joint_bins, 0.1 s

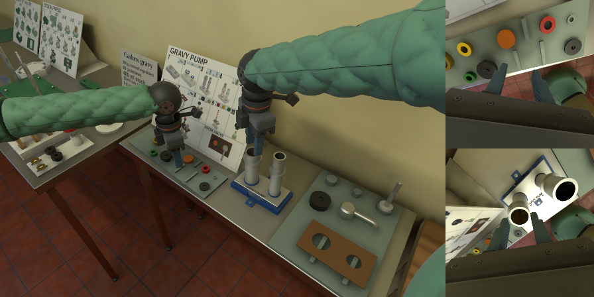R joints -51 141 35 94 120 -64 94, 839 -348 164, 0 0 -100, -87 -49 0, 39. L joints 87 12 -91 78 87 -87 4, 861 -117 66, 0 0 -100, -87 -49 0, 44. Torso joints 588. Base. Camera 310 -367 637, 72 14 -68, 16 -99 -3

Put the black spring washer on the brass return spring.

132 123 128 127 128 122 119 90 127 124 128 129 127 128 133 102 128 128 128 128
